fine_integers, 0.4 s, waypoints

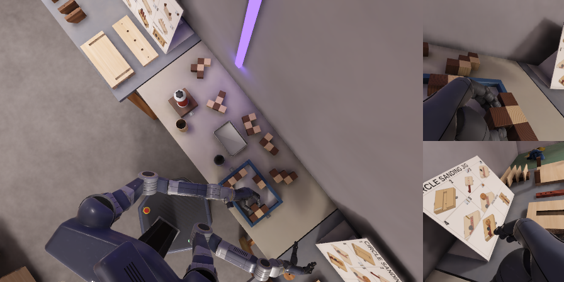R 341 -587 140, 79 -21 -58, -26 -97 0, 96, tips 15 -12 123, 21 106 124, 4 106 125, -13 107 122, -28 104 102. L 386 -299 52, -26 -81 -52, -95 31 0, 28, tips 15 -24 124, 24 -67 126, 6 -67 125, -10 -43 55, -22 -42 51. Base. Camera 424 -21 1457, 8 5 -100, 57 -82 0
34127,-58740,14006,26649,-3465,13800,9600,1500,-1206,12306,2107,10566,12423,398,10633,12532,-1252,10669,12162,-2813,10437,10222,38633,-29940,5221,12993,-17937,7264,2750,1524,-2422,12424,2396,-6666,12570,583,-6679,12501,-988,-4279,5549,-2190,-4194,5096,0,0,0

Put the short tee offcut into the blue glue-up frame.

34139,-58740,13996,26644,-3460,13797,9600,1492,-1200,12307,2112,10562,12425,393,10631,12533,-1256,10666,12164,-2816,10434,10224,38441,-30015,4381,12991,-17922,7267,1276,1844,-4902,11637,2192,-5360,12154,543,-5578,12101,-1005,-4263,5561,-2122,-4106,5177,2,-8,-1
